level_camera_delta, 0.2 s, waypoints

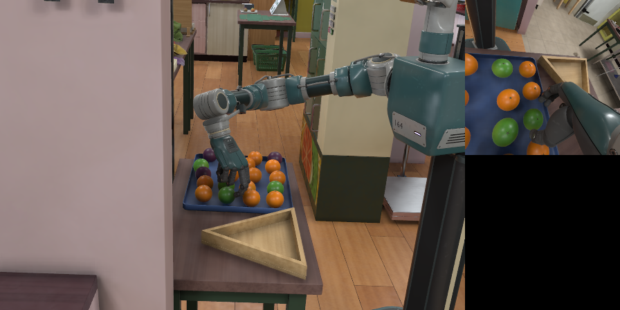R 13 594 1264, -14 98 16, 69 21 -69, 56, tips 15 12 124, 24 82 125, 6 82 125, -10 40 66, -21 39 60. Camera 1419, 1 37 93, 100 -3 0

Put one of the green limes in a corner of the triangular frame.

R497519502500500500490t500505500i500495500m500495500r500500500l500500500
